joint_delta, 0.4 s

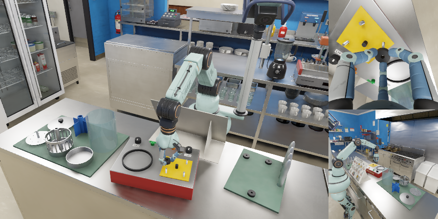R joints 2 38 72 0 66 60, 602 -19 166, 0 0 -100, 46 -89 -1, 27, tips 0 -22 146, 18 10 146, -18 10 146. Torso joints 318. Base. Camera 1302 254 852, -80 -33 -50, -40 91 3

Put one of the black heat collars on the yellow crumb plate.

R501524515503465497485t500512494i487491493m513490493 B500500500
